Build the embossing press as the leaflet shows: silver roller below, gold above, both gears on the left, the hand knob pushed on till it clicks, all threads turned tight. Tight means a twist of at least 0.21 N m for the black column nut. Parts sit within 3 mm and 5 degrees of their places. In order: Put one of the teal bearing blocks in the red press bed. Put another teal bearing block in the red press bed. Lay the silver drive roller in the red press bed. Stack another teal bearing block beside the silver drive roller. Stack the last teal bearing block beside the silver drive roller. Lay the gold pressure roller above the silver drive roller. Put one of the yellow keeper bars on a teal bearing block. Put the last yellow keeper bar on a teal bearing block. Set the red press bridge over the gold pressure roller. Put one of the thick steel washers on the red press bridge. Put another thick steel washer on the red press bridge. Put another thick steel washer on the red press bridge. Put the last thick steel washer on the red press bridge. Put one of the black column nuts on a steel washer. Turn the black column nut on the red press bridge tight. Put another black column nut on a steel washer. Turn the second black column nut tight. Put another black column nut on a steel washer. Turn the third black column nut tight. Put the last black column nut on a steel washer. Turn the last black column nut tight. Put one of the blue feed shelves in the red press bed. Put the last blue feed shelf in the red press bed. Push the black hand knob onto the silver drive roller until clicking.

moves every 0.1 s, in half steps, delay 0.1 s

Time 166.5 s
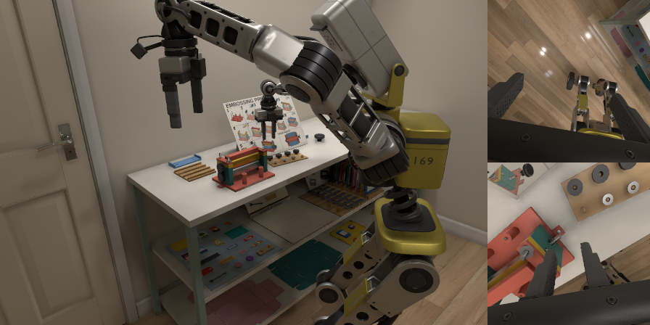C522 R523624611499600500597501525032e595573610 L467550430500600500525500597110e526524401

R563574564500518500500
R550568552500514500500
R534550534500510500500
R518530518
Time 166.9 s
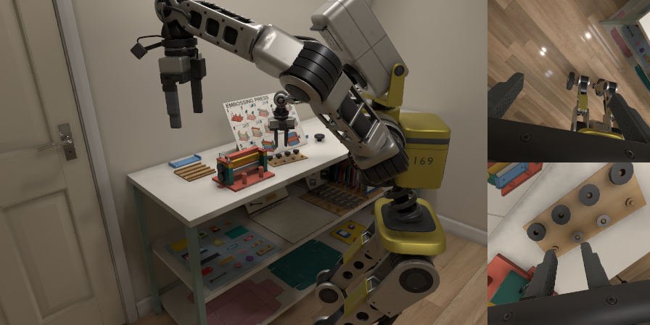C522 R536639626500600500599500511032e606576610 L467550430500600500525500597110e526524401

R507514507502502500500
hold
hold
R499510488
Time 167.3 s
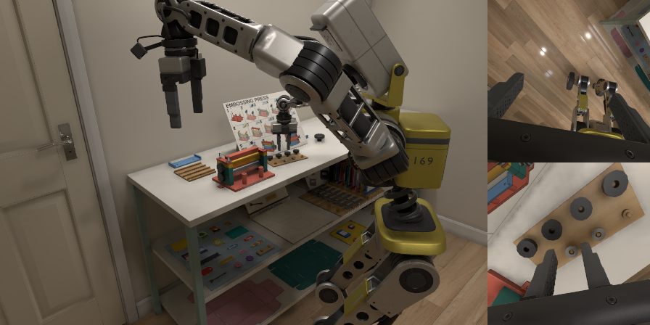C522 R539643628499600500600501508032e608577610 L467550430500600500525500597110e526524401

R501524478
R501534476
R500540480498500500500
R501536490
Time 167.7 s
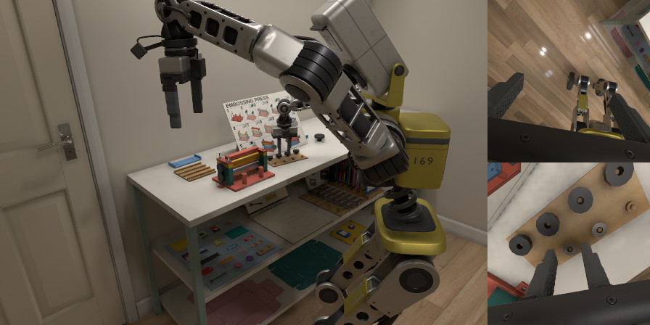C522 R539648624500600501600500508032e608577610 L467550430500600500525500597110e526524401

R500528498
R500514500
R500504500
hold
